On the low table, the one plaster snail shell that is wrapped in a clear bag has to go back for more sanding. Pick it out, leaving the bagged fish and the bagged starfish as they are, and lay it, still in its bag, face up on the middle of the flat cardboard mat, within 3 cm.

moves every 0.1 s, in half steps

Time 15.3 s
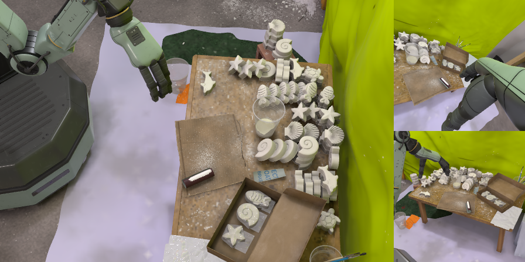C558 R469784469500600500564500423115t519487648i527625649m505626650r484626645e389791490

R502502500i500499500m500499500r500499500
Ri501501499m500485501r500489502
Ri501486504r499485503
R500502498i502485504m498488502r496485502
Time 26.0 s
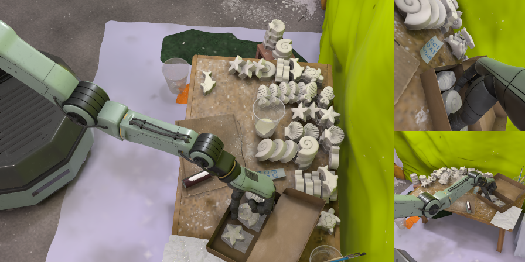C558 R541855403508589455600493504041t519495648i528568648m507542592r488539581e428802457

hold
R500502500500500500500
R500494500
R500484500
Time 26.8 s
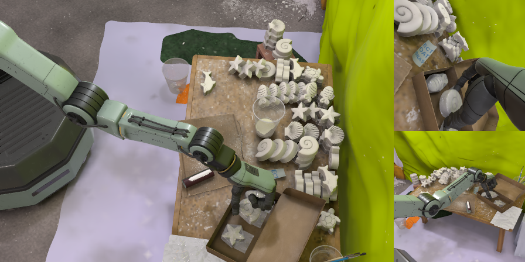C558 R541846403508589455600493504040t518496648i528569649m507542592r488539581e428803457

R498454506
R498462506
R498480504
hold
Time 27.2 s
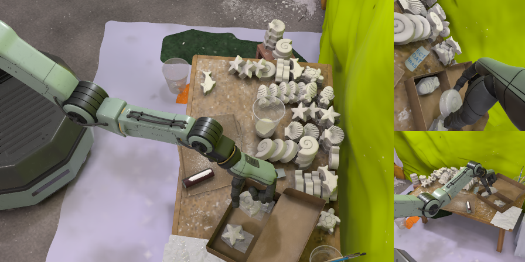C558 R540838404508589455600493504040t518496648i528569649m507542592r488539581e428803458

hold
hold
hold
hold
hold
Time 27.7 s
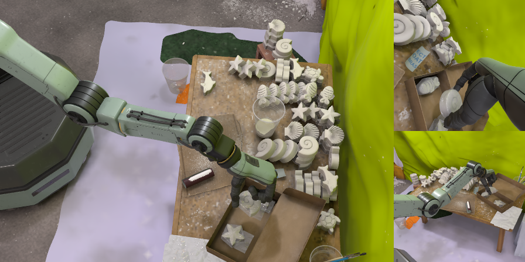C558 R540838404508589455600493504040t518496648i528569649m507542592r488539581e428803457

R502502498
hold
hold
hold
R490498520500494500500
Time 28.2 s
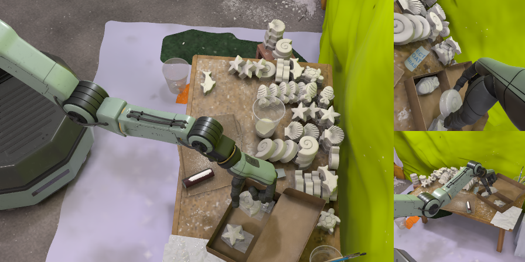C558 R540838404508589455600493504040t518496648i528569649m507542592r488539581e428802457

R478492544500488500500
R468490562500480500500
R460490574500472502500
R457492580500468502500
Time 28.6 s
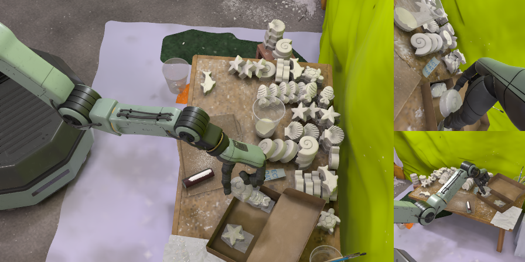C558 R533835416515589457598492519040t518496648i528570649m507542592r488539581e421813462

R459494580500466502500
R458498576500464502500
R458502574502464502500
R458508576502466504500
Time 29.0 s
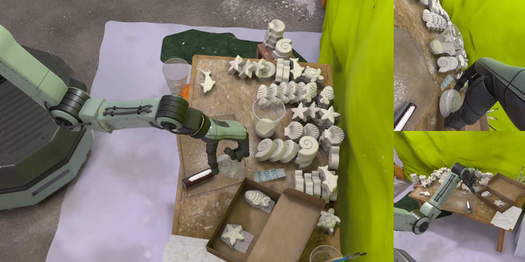C558 R524833434526588461590493544040t518496648i528570649m507542592r488539581e413822466

R458516576502466504500
R460526572502468502500
R464534564502474502500
R472544554502482502500
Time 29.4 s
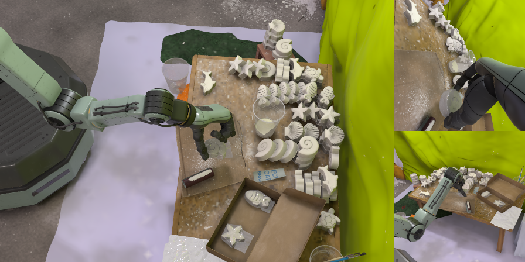C558 R517837448533589467579493562040t518496648i528570649m507542592r488539581e406829471

R480550542502490502500
R486552526502494502500
R492550514
R496544506
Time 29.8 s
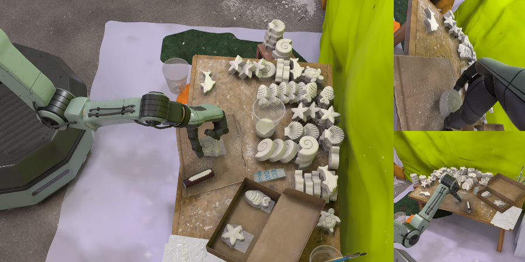C558 R512848457535589471574494567040t518496648i528570649m507542592r488539581e400834474

R498538502
R500528502
R500520500
R500510500
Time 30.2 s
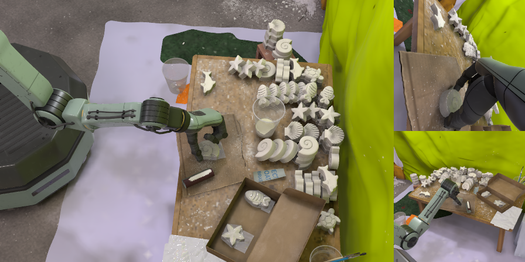C558 R512854457535589471574493567040t518496648i528569649m507542592r488539581e398835475

R500508500
hold
hold
Rt499499501i500503500
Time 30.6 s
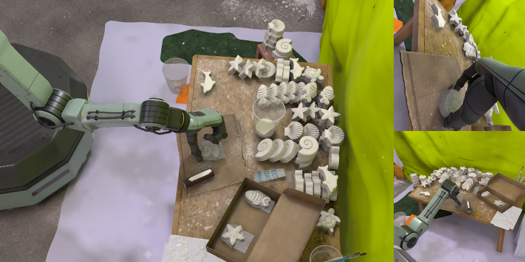C558 R512855457535589471574493567040t519496648i528569648m507542592r488539581e397835475

Rt498502502i499503500
Ri499503500
Rt498502501i499503500
Rt498496499i499503500
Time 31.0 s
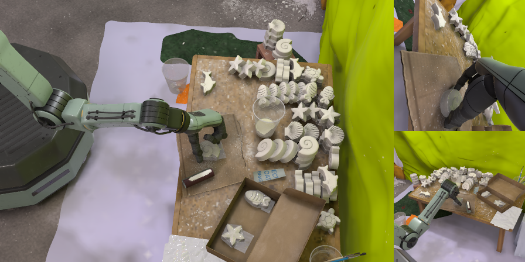C558 R512855457535589471574493567042t517496650i527572648m507542592r488539581e397836475

Rt498489497i500503500
Rt499488497i500503500
Ri501503500
Rt501496499i501503500
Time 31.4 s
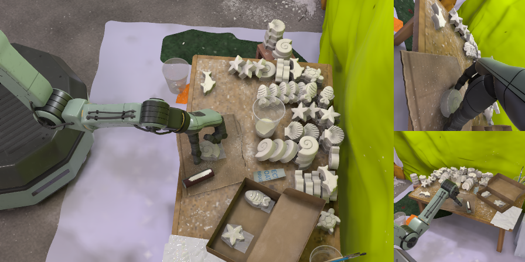C558 R512855457534589471574493567055t515485646i527576648m507542592r488539581e397835475

Rt500500501i501503500
Ri500503500
Ri500503500
R502500500i500504500
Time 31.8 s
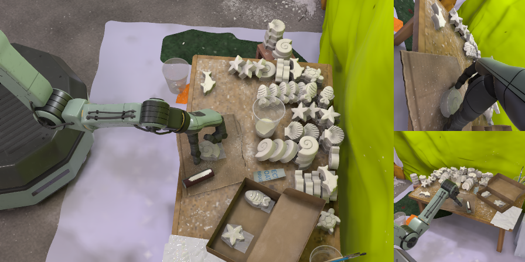C558 R512855457534589471574493567057t515485647i528580648m507542592r488539581e397835475

R500488500t500502501i500506501
R500472500t500503501i500506501
R498458500i499503501
R496450502500500500500i499502501
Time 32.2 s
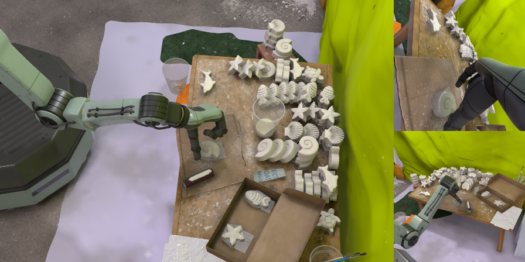C558 R512847457535589471574493567057t515488647i527586649m507542592r488539581e399834475

R494440506
R490432510t500501500
R486436514
R484448514
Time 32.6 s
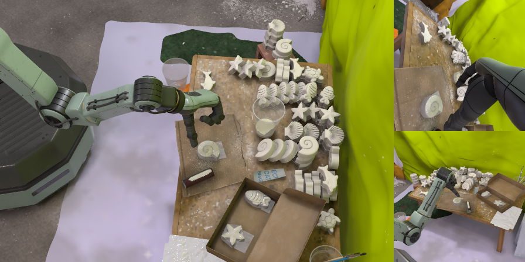C558 R509833460535589471574493567056t515489648i527587650m507542592r488539581e403832474

R484460514
R486470512
R492486506
hold
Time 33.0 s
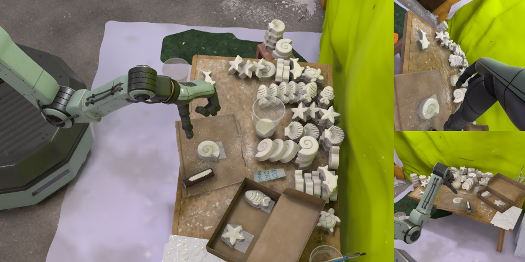C558 R506827462535589470574493567056t515489647i527587650m507542592r488539581e404831474

Rt500501501
hold
Rt500500501
hold
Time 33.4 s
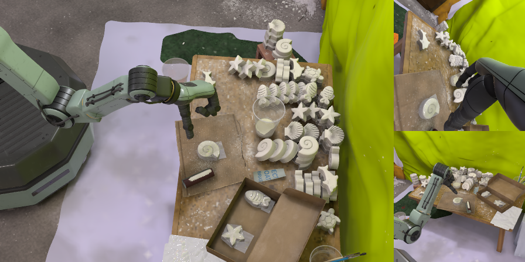C558 R506827462535589471574493567056t515490648i527587650m507542592r488539581e404831474

hold
hold
hold
hold
